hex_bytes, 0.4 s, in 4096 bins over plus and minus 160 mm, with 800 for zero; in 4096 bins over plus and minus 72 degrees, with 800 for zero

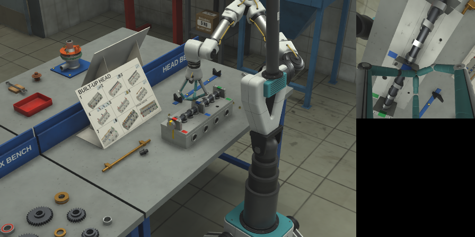R 56 1270 2086, -1 100 0, -76 0 65, 4, tips 0 -6 164, 7 5 167, -8 5 167. Base. Camera 1388, -1 54 84, 100 2 0

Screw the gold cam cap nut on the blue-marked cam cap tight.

7F97FB80880280196FE0E800800800800800800800800800800800800
